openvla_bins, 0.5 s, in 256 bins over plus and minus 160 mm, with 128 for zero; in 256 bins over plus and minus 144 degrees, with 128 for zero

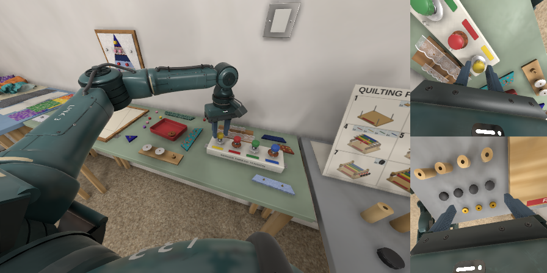R 544 196 180, 0 77 64, 94 22 -27, 110. L 58 -12 522, 1 77 63, -95 21 -24, 34. Base. Head 21 40. Camera 407, 0 -77 -64

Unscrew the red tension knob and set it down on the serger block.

128 128 128 128 128 128 255 148 121 113 128 140 138 79 128 128 128 128 128
